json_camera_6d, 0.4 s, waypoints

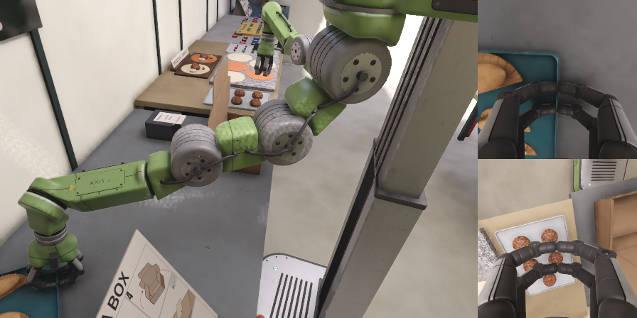R 105 -370 1393, -11 88 47, -33 41 -85, 0, tips 19 -7 130, 18 6 131, -18 6 130, -18 -7 130. L -431 290 743, -21 84 51, 86 -8 50, 0, tips 18 7 129, 18 -7 130, -18 -8 130, -18 7 131. Base. Camera 697, 7 -81 -58
{"right": {"position": [0.105, -0.370, 1.393], "rotation": [0.936, 0.248, -0.248, -0.334, 0.414, -0.847], "gripper": 0.000, "thumb": [0.019, -0.007, 0.130], "index": [0.018, 0.006, 0.131], "middle": [-0.018, 0.006, 0.130], "ring": [-0.018, -0.007, 0.130]}, "left": {"position": [-0.431, 0.290, 0.743], "rotation": [-0.463, -0.543, 0.701, 0.860, -0.085, 0.503], "gripper": 0.000, "thumb": [0.018, 0.007, 0.129], "index": [0.018, -0.007, 0.130], "middle": [-0.018, -0.008, 0.130], "ring": [-0.018, 0.007, 0.131]}, "base": [0.000, 0.000, 0.000]}

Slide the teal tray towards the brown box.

{"right": {"position": [0.106, -0.370, 1.393], "rotation": [0.936, 0.248, -0.249, -0.334, 0.413, -0.847], "gripper": 0.000, "thumb": [0.019, -0.006, 0.129], "index": [0.018, 0.003, 0.129], "middle": [-0.018, 0.004, 0.129], "ring": [-0.018, -0.004, 0.129]}, "left": {"position": [-0.326, 0.230, 0.834], "rotation": [-0.119, -0.589, 0.799, 0.969, 0.108, 0.224], "gripper": 0.000, "thumb": [0.018, -0.006, 0.120], "index": [0.018, 0.016, 0.112], "middle": [-0.018, 0.015, 0.112], "ring": [-0.018, -0.017, 0.111]}, "base": [0.000, 0.000, 0.000]}
